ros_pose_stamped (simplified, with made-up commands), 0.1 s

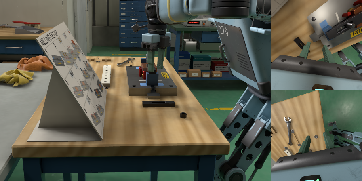R 300 -413 166, 0 1 -100, -100 7 0, 44. L 453 187 114, 0 0 -100, -75 -66 0, 42. Base. Camera 678 1296 375, -13 -95 -30, -99 13 2
right_pose: {position: {x: 0.3005, y: -0.4132, z: 0.1655}, orientation: {x: -0.683, y: 0.731, z: 0.002, w: 0.001}}
right_gripper: {position: 0.0436}
left_pose: {position: {x: 0.4531, y: 0.1869, z: 0.1140}, orientation: {x: 0.911, y: -0.413, z: 0.002, w: 0.000}}
left_gripper: {position: 0.0425}
base: {forward: 0.0000, left: 0.0000, turn_left: 0.000}

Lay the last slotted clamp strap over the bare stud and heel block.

right_pose: {position: {x: 0.3006, y: -0.4134, z: 0.1647}, orientation: {x: -0.683, y: 0.731, z: 0.003, w: 0.000}}
left_pose: {position: {x: 0.4535, y: 0.2260, z: 0.0910}, orientation: {x: 0.969, y: -0.248, z: -0.002, w: 0.001}}
base: {forward: 0.0002, left: -0.0002, turn_left: 0.000}
